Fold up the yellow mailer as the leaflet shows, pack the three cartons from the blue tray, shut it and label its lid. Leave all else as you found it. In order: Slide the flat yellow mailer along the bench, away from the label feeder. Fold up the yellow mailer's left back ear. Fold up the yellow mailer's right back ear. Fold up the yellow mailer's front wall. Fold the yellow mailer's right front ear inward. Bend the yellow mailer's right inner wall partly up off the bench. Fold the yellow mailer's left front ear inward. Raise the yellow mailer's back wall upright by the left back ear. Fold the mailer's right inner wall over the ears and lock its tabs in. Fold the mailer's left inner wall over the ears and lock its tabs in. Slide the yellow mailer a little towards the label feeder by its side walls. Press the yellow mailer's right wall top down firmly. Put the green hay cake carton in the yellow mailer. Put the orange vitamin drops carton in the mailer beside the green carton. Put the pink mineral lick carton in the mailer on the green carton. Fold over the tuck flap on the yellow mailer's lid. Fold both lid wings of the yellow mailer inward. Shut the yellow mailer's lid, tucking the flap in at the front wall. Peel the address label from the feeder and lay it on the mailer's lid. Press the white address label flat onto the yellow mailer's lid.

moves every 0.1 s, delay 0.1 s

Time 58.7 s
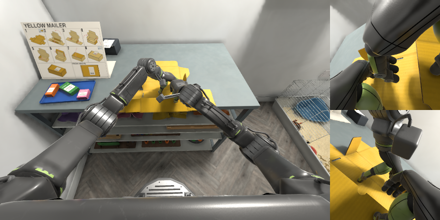C553 R515619361496596527484472595046t515516624i521577626m504577625r488578622l472580610e582606287 L508628380501600503414502448096t515512622i521396625m504391625r487393622l472397603e449588304 E499554

hold
hold
Lm500505502
hold
Lm500506502
hold
Rt500511499 Lm500507502
hold
hold
Lm500508503
hold
Lm501508503
hold
Lm501509502
hold
hold
Lm501509502
Lm501510502
hold
hold
hold
hold
Lm500511502
hold
hold
hold
Lm501511502
hold
hold
Lm501512502
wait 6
Lm501513502
hold
Rt500512499
hold
hold
hold
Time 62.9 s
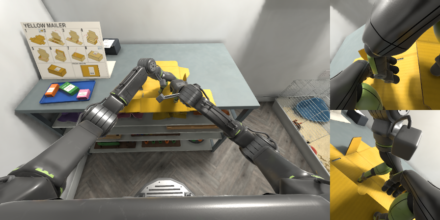C553 R515619361495596527484472595046t515516625i521577626m504577625r488578622l472580610e582606287 L509628380502600503414503448096t515514622i521396625m504393625r487393622l472397603e449588304 E499554

hold
hold
Rt500511499 Lm501514502
hold
hold
hold
hold
hold
Lm501514503
hold
Rt500511498
hold
hold
hold
hold
Lm501515502
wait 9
Rt501511499
hold
hold
hold
hold
hold
hold
hold
Rt500512499 Lm501515501
hold
hold
Lm501514502
hold
hold
Lm501511503
hold
Lm501510503
hold
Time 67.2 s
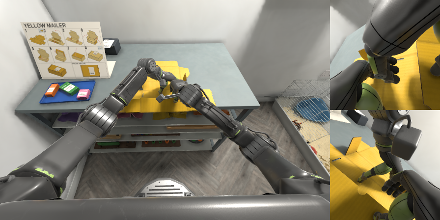C553 R515619361496596527484472595046t515516625i521577626m504577625r488578622l472580610e582606287 L509628380502600503414504448096t515514622i521396625m504396625r487393622l472397603e449588304 E499554

Lm501509502
hold
Lm501508502
Rt500511499
Lm501507502
hold
Lm501506502
hold
Rt501511499
Lm501505502
hold
Lm501504502
hold
Lm500504502
Lm500503502
Rt501510499
hold
hold
Lm500502501
hold
hold
Lm500501501
hold
hold
Lm500501501
Lm500500501
hold
hold
hold
Lm500500501
hold
Rt501509498 Lm500499501
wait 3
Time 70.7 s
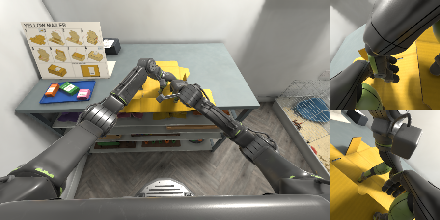C553 R515619361496596527484472595046t515516624i521577626m504577625r488578622l472580610e582606287 L508628380502600503414503448096t515512622i521396625m504395625r487393622l472397603e449588304 E499554

hold
Rt501510499
Lm500498502
hold
Lm500498501
Rt501511500
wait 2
Lm500497501
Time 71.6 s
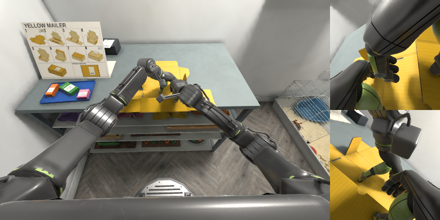C553 R515619361496596527484472595046t515516625i521577626m504577625r488578622l472580610e582606287 L508628380502600503414503448096t515512622i521396625m504394626r487393622l472397603e449588304 E499554

hold
hold
Lm500497500
hold
hold
hold
Rt501510499
hold
hold
hold
hold
Rt501509498 Lm499497501
hold
hold
hold
hold
Rt501510499 Lm500496501
Lm500496500
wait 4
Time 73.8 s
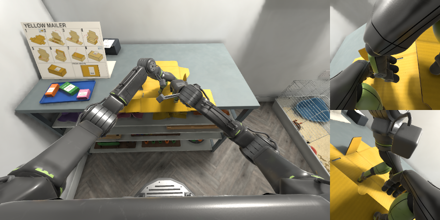C553 R515619362496596527484472595046t515516624i521577626m504577625r488578622l472580610e582606287 L508628380501600503414503448096t515511622i521396625m504394625r487393622l472397603e449588304 E499554

hold
Rt501511500
hold
hold
hold
hold
hold
Lm499496501
Rt501510499
hold
hold
Lm500495500
hold
Rt501509498
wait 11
Rt501510500
hold
hold
hold
hold
Rt501510499
Lm499495499
hold
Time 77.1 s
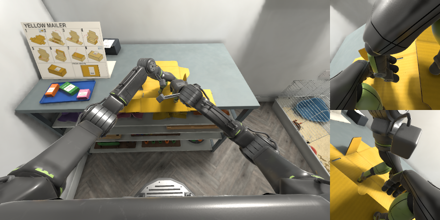C553 R516619362496596527484472595046t515516625i521577626m504577625r488578622l472580610e582606287 L508628380502600503415503448096t515511622i521396625m504394625r487393622l472397603e449588304 E499554

Rt501509499
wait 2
Lm500495501
hold
Rt501509498
hold
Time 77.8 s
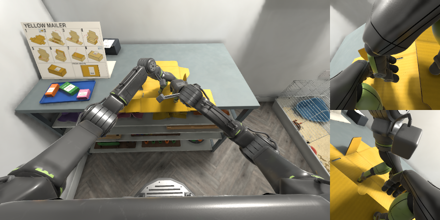C553 R515619362496596527484472595046t515516625i521577626m504577625r488578622l472580610e582606287 L508628380501600503414502448096t515511622i521396625m504394625r487393622l472397603e449588304 E499554

hold
hold
hold
hold
hold
hold
hold
Rt501510500
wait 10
Rt501509499
hold
hold
hold
hold
Rt501509498
hold
hold
hold
hold
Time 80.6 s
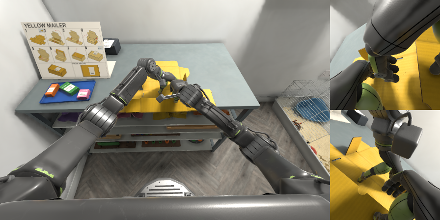C553 R516619362496596527484472595046t515516624i521577626m504577625r488578622l472580610e582606287 L508628380501600503415503448096t515511622i521396625m504394625r487393622l472397603e449588304 E499554

Rt502509499
hold
hold
hold
Rt501510500
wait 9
Rt501509499
hold
hold
hold
hold
hold
hold
hold
Lm499495500
Rt501509498
hold
hold
R503498495502500501500t501509499
R506487482504498501500
R511487473503498501500
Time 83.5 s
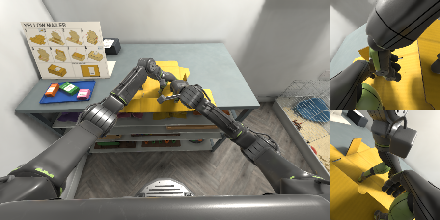C553 R516618359495596529483471594042t516520624i521577626m504577625r488578622l472580610e583607286 L508628380502600503414503448096t515512622i521396625m504394625r487393622l472397603e449588304 E499554

R517496470499498500500t500502500e524500485
R528503477492499501500t500499500e528494487
R539506487484501502500t499495501e531488490
R543508494485502502500t499493501 Lm500498501
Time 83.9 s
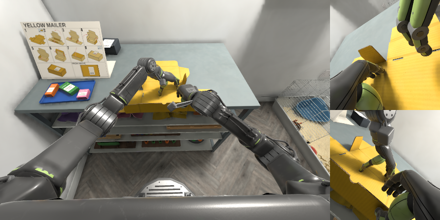C553 R525615347493597523481476595039t516523623i521577626m504577625r488578622l472580610e593606280 L508628380501600502414502448096t515512622i521396625m504391625r487393622l472397603e449588304 E499554

R542510496491501501500 Lm500499501
R532514495501500499500
R518517494511499497500t500498500 Lm499500501
R507513495511498497500
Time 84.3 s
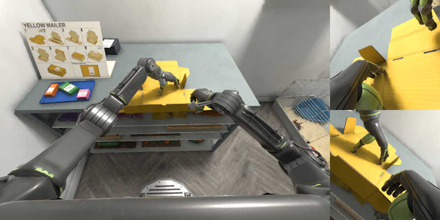C553 R541620344493598517482482597045t515517624i521577626m504577625r488578622l472580610e606601271 L508628380501600503414502448096t515512622i521396625m504391625r487393622l472397603e449588304 E499554

R502505498505499498500 Lm500501501
hold
R499501502
Lm500502502
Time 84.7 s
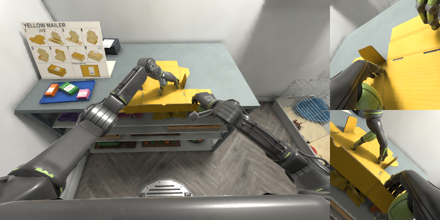C553 R542622343495597524480475595046t515516624i521577626m504577625r488578622l472580610e609602265 L508628380501600503414502448096t515512622i521396625m504391625r487393622l472397603e449588304 E499554

hold
Lm500503502
R500502503
hold
Lm500504502
hold
